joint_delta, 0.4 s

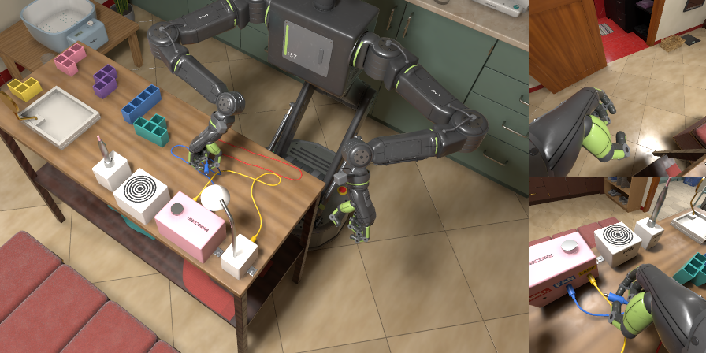R joints 86 30 -98 111 -133 90 -29, 513 -77 93, 29 38 -88, 56 -81 -17, 2, tips 18 34 106, 18 57 109, 6 45 63, -10 43 56, -22 42 51. L joints 93 70 -95 117 -127 87 -39, 498 369 151, 44 -23 -87, -16 -97 17, 21, tips 17 -22 106, 17 -72 107, 7 -43 75, -10 -40 66, -22 -39 59. Torso joints 381. Base. Camera 1119 494 1277, -48 -29 -83, -55 83 3

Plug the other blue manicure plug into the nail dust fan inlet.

R469561527456539558630499t500504498i501495497m500500500r500500501l501500501 L500500500500500500500501t500501501i500499500m500500500r500500500l501500500
